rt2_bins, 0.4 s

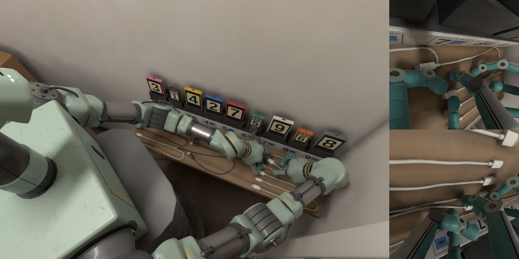R 593 -185 812, -6 48 -87, -11 87 49, 31, tips 0 28 103, 18 11 147, -18 10 147. L 580 -116 818, 60 -31 -74, 65 -34 68, 10, tips 0 -1 147, 16 -9 109, -17 -10 108. Base. Camera 180 -252 1705, 25 41 -88, 80 -59 -5

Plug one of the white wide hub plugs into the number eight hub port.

0 127 139 128 128 128 128 199 128 128 128 128 128 128 128 128 128 128 129 127 128 128 128 238 128 128 128 128 128 128 128 128 128 128 128 128
